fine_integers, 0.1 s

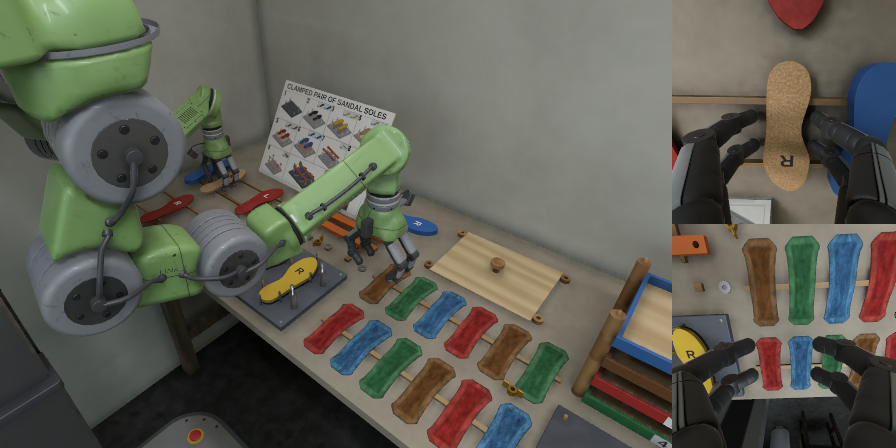R 468 -263 125, 1 0 -100, -1 -100 0, 57, tips 18 -36 138, 18 37 137, -18 37 137, -18 -37 137. L 562 415 19, 0 0 -100, 0 100 0, 56, tips 19 36 147, 18 -36 147, -18 -36 146, -18 36 146. Base. Camera -74 -647 709, 59 55 -59, 67 -74 -1
46825,-26329,12544,31396,-154,81,5731,1830,-3644,13780,1842,3687,13732,-1842,3694,13709,-1842,-3680,13691,56193,41450,1927,-64,-31393,-13,5593,1855,3597,14664,1842,-3595,14651,-1842,-3600,14619,-1842,3582,14626,0,0,0

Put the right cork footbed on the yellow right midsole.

46836,-26313,12541,31399,-154,81,5666,1830,-3644,13788,1842,3726,13748,-1842,3701,13700,-1842,-3710,13716,56096,41498,1824,-66,-31393,-14,3885,1855,2497,14664,1842,-2495,14651,-1842,-2500,14619,-1842,2482,14626,4,-13,2
